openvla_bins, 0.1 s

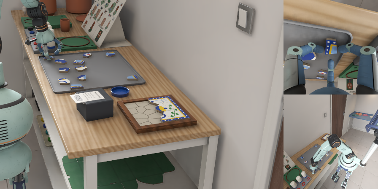R -457 -191 2257, 17 83 52, -2 -53 85, 42, tips 0 -29 132, 25 14 133, -25 15 133. Base. Camera 813, 4 -91 -42

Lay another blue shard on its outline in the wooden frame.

128 129 128 128 128 128 75 128 128 128 128 128 128 128 128 128 128 128 128
